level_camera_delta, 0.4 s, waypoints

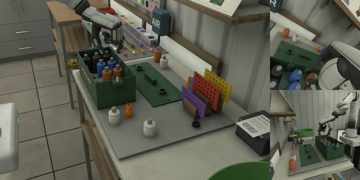R -98 434 1023, 10 99 -3, 99 -10 5, 24, tips 21 35 176, 22 98 178, 9 62 100, -14 57 90, -31 56 81. Base. Camera 612, 0 52 85, 100 0 0

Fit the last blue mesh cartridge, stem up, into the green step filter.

R659505462482459498501t500500500i500500500m500500505r500500504l500499504 B500500500
